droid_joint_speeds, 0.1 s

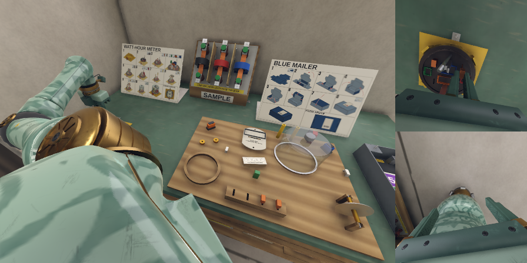R joints 28 23 -115 49 -160 26 -58, 167 -253 440, -1 0 -100, -63 -78 0, 110. L joints 125 131 -95 73 111 -123 24, 31 757 952, 0 1 -100, 65 -76 -1, 11. Torso joints 329. Base. Head 58 44. Camera 112 70 1369, 38 61 -69, 85 -52 0

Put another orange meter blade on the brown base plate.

[0.00, 0.00, 0.00, 0.00, 0.00, 0.01, 0.00, 0.00, 0.05, 0.02, -0.06, 0.00, -0.06, 0.06, -0.05, 1.00, 0.000, 0.000, 0.000, 0.00, 0.00, 0.00]
